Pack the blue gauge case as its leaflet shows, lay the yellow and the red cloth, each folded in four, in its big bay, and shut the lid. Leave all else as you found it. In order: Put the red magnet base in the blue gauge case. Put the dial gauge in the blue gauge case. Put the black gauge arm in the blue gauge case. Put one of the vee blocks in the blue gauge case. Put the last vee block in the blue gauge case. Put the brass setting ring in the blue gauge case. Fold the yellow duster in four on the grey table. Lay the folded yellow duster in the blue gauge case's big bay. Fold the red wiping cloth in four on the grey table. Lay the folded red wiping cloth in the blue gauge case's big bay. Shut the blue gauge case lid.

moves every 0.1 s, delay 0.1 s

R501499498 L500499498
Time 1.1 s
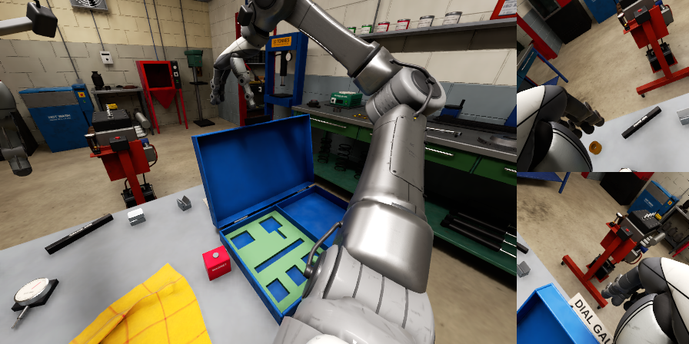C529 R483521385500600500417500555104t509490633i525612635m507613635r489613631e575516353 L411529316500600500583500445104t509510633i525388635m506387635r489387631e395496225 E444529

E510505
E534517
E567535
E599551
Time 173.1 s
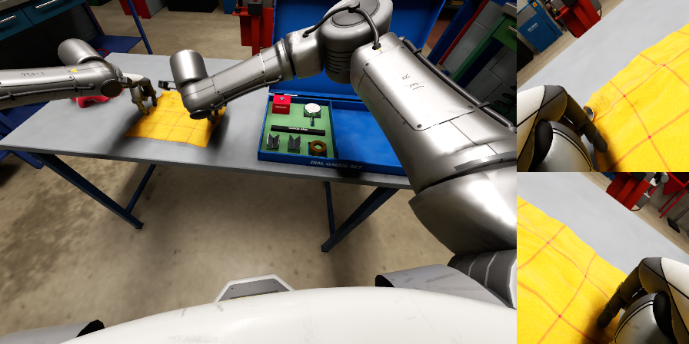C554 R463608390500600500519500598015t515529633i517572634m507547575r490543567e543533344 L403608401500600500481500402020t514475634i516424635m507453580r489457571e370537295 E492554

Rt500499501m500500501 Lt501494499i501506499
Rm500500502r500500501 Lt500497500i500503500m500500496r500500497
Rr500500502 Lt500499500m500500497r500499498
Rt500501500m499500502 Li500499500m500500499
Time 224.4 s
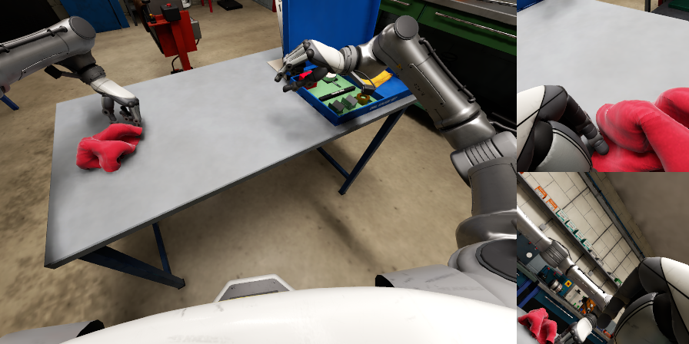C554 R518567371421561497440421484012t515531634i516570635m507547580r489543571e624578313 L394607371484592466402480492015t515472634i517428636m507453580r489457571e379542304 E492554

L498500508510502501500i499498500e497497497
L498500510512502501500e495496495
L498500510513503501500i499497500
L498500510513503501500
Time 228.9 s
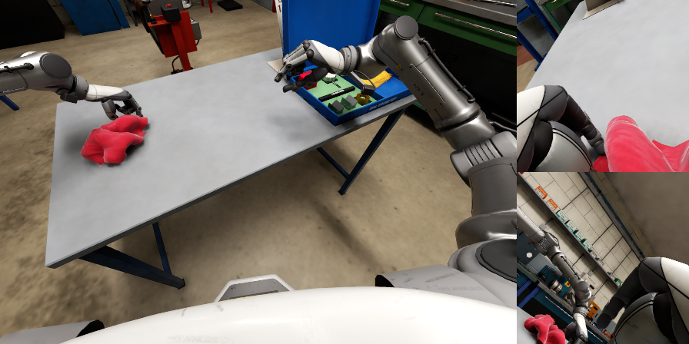C554 R518567371421561497440421484012t515531634i516570635m507547580r489543571e623578313 L395608381509599494441500419015t515471634i516428636m507453580r489457571e360537281 E492554

Lt500499501
L500502499i500502500
Lt501496500i501506500
Lt501494500
Li500506500
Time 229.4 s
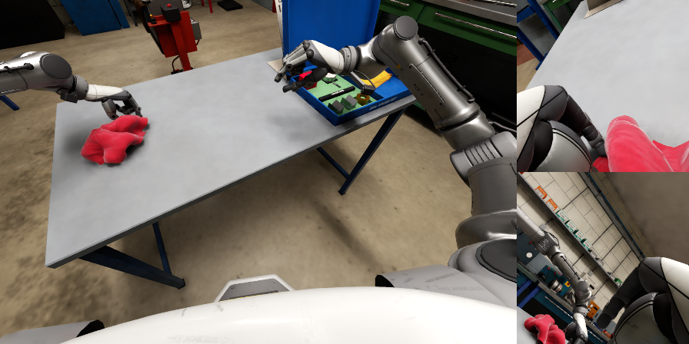C554 R518567371421561497440421484012t515531634i516570635m507547580r489543571e623578314 L395608381509599494441500419011t515470634i517431636m507453580r489457571e360536281 E492554

Lt501495500i500506500
Lt501495500i500506500
Lt501495500i501506500
Lt501494500i501507500
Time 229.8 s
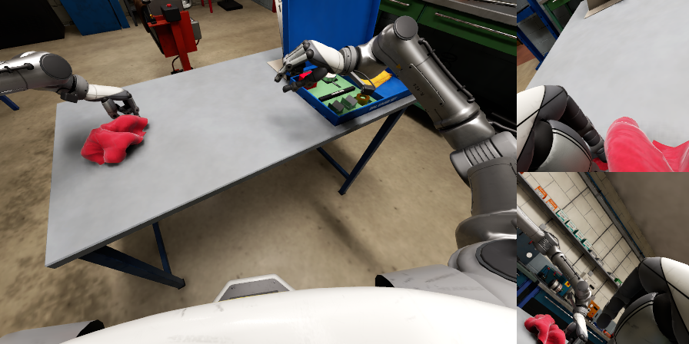C554 R518567371421561497441421484012t515531634i516570635m507547580r489543571e623578314 L395608381509599494441500419003t516464635i517438636m507453580r489457571e360536281 E492554

Lt501494500i501507499
Lt501493499i501508498
Lt501493499i501506498
Lt501494500
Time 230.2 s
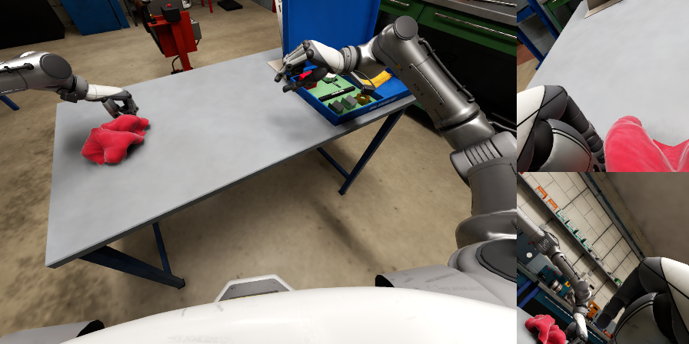C554 R518567371421561497440421484012t515531634i516570635m507547580r489543571e623578314 L395608381508599494441500419000t517459635i518445635m507453580r489457571e360536281 E492554

Lt501494500
Lt500499499
hold
hold
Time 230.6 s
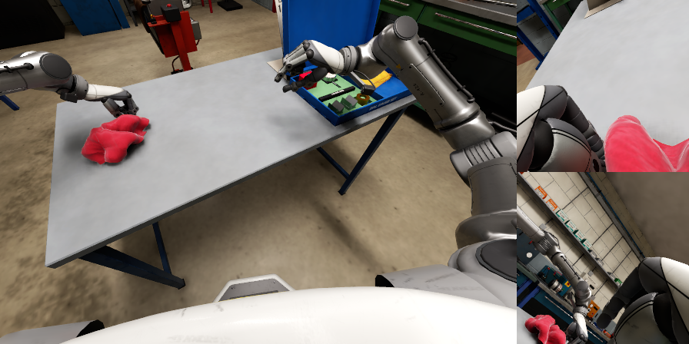C554 R518567371421561497440421484012t515531634i516570635m507547580r489543571e623578314 L395608381508599494441500419000t517458635i518446635m507453580r489457571e360536281 E492554

Lt501490497i500504498
Lt503476491i503517492m500500497r500500497
Lt504465484i506529484
Lt505463481i507533481m500500496r500500497
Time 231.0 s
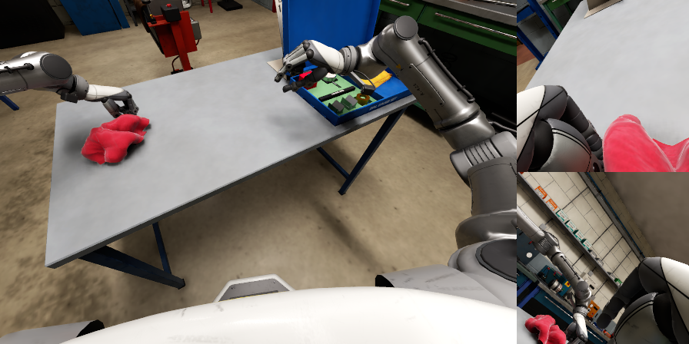C554 R518567371421561497440421484012t515531634i516570635m507547580r489543571e623578314 L395608381508599494441500419000t518455634i519445635m507453578r489457570e360536281 E492554

Lt505464481m500500497r500500497
Lt505464481i507533480m500500497r500500497
L501499499t505464481m500500497r500500497
L501495498t505464481m500500497r500499497
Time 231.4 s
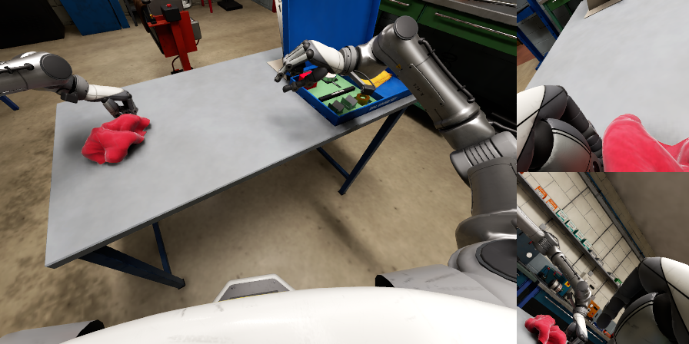C554 R518567371421561497440421484012t515531634i516570635m507547580r489543571e624578313 L395608381509599494441500419000t518455634i518445635m507453574r489457566e360536281 E492554

L500488498t505464481m500500497r500499497
L500479499t505464481m500500497r500499497
L500475499t505464481m500500497e502489501
L501477499t505464481m500499498r500499498
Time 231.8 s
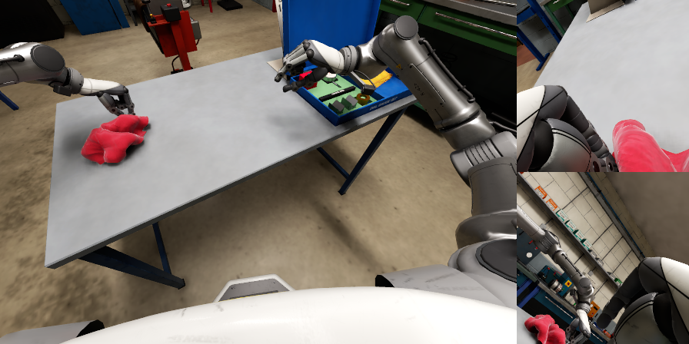C554 R518567371421561497440421484012t515531634i516570635m507547580r489543571e624578313 L395602380509599494441500419000t518455634i518445635m507453570r489455562e360535280 E492554

L501483499t505464481m500499498r500499499
L500491499t505464481m500499499r500498499
Lt505464481m500499499
Lt506472486i505526486m500499498r500499498
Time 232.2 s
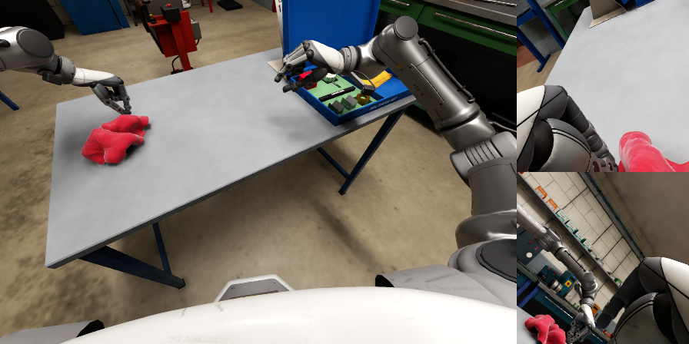C554 R518567371421561497440421484012t515531634i516570635m507547580r489543571e624578313 L395596380509599494441500419000t518455634i518445635m507452568r489453560e360531279 E492554

Lt504480491i504518491m500499497r500499498
Lt503485493i503513494
L499499499502502499500t501494496i501505497m500501502r500501502
L498499499504504498500t499509499i499490501m500504507r500503508
